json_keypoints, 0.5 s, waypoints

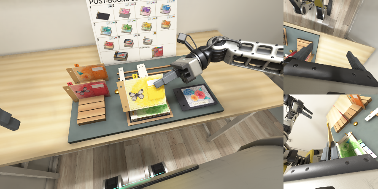R 354 -139 937, -12 93 -35, 79 -13 -60, 4. L 280 270 1000, 0 0 -100, 0 100 0, 110. Base. Head -15 54. Camera 110 -19 1248, 56 -15 -81, -26 -96 0
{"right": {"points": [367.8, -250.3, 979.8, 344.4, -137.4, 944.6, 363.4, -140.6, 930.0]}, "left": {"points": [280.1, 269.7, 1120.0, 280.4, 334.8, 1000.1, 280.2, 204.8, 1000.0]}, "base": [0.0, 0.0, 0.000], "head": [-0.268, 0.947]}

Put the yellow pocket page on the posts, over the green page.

{"right": {"points": [406.4, -271.6, 942.3, 372.4, -157.9, 921.9, 375.6, -162.2, 902.6]}, "left": {"points": [280.1, 269.6, 1119.8, 280.3, 334.7, 999.9, 280.1, 204.7, 999.8]}, "head": [-0.265, 0.947]}
